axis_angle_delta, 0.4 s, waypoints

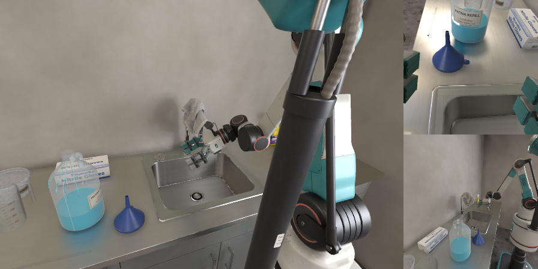R 465 252 228, 1 87 -48, 99 -7 -10, 120. Camera -226 403 684, 86 -26 -44, -26 -96 7

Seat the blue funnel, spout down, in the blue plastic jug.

position: -2.9 14.0 -1.0; rotation: 0.33 -0.12 0.94 27.6
